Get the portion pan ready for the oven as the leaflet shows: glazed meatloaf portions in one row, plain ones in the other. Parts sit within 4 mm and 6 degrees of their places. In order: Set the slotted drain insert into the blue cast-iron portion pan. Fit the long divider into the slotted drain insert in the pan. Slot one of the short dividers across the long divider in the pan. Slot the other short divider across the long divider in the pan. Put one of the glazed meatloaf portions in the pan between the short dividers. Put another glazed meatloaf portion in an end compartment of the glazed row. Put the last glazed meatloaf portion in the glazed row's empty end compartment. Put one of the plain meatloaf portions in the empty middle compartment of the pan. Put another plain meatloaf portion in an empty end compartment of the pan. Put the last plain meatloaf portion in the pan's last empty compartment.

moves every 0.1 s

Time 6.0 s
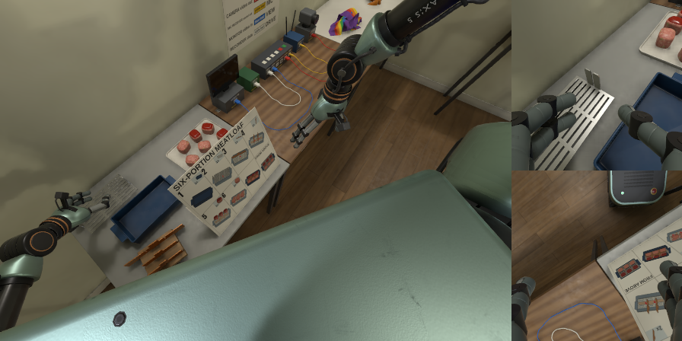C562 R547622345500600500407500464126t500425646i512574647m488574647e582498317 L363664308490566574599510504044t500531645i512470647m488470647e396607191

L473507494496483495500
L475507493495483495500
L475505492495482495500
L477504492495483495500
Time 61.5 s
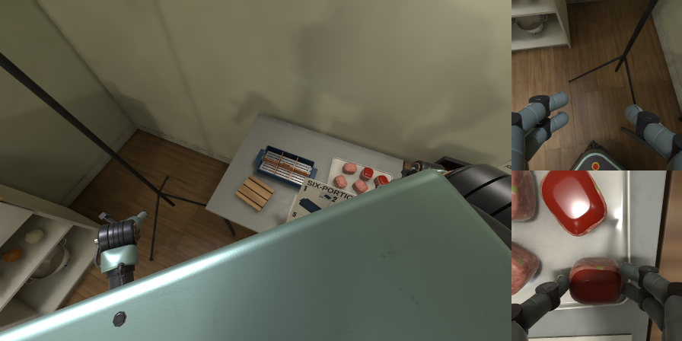C562 R643708328501600500593499463052t500463645i512531647m488533647e618597273 L394678287458587527556500583060t500539645i512463647m488462647e444626195

Rt500504499i500498499m500495499
Ri500497499m500494499
hold
Rt500504500i500498500
hold
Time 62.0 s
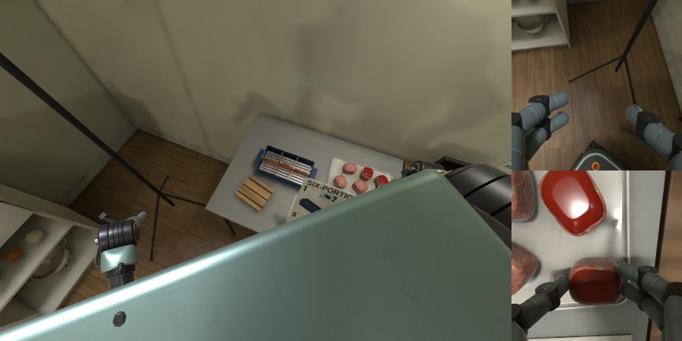C562 R643708328501600500593499463050t500464645i512530646m488532646e618597273 L394678287458587527556500583060t500539645i512463647m488462647e444626195

hold
R500490499
R499480500
R493473505500502500500
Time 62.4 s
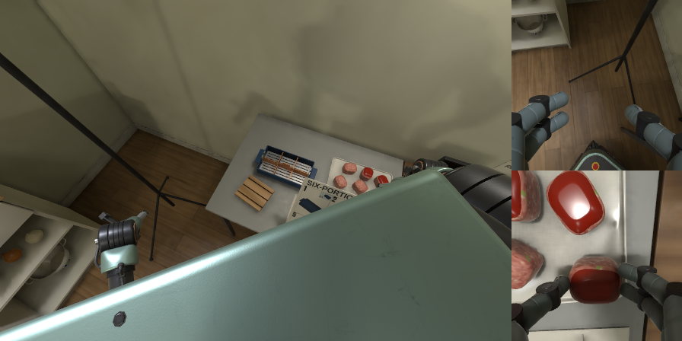C562 R642703328501600500593499463050t500464645i512530646m488532646e621593272 L394678287458587527556500583060t500539645i512463647m488462647e444626195

R485470511500504500500
R474475518500507500500
R465480524499510500500
R461485526500512500500
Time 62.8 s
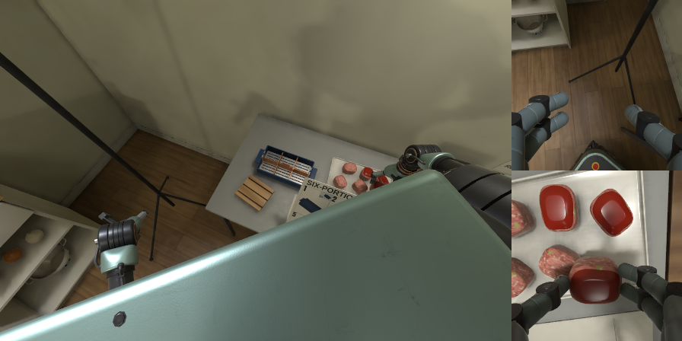C562 R631693337501600499588498452050t500464645i512530646m488532646e625586274 L394678287458587528555500583060t500539645i512463647m488462647e444626196

R463489522500511500500
R472492515500509500500
R482493509501506500500
R490496503
